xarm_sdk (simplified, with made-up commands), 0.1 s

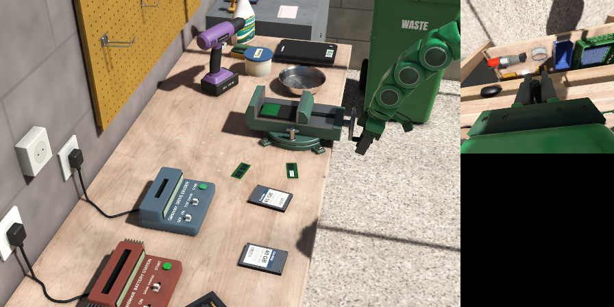R 674 -56 -12, 24 10 -96, -43 90 -1, 19. Camera 102 1218 984, 52 -61 -60, -77 -64 -1
arm.set_servo_cartesian([674.1, -56.0, -11.5, -179.4, 15.3, -154.7])
arm.set_gripper_position(176)

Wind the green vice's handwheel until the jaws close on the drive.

arm.set_servo_cartesian([662.6, -32.0, 17.1, -179.6, 15.2, -154.7])
arm.set_gripper_position(148)
